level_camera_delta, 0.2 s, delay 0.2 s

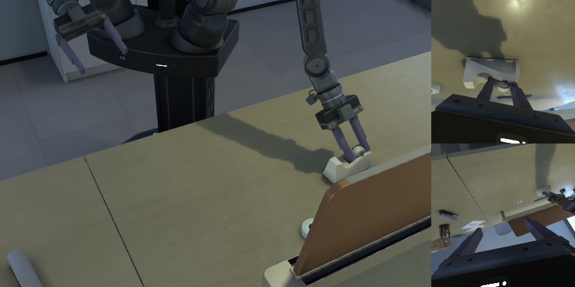R -281 634 1080, 58 48 -66, 79 -14 60, 110. L 390 856 980, 47 77 -43, 85 -25 47, 41. Camera 920, 1 65 76, 100 -1 0

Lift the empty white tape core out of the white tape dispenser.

R497508483492491511460 L498465499500500501490
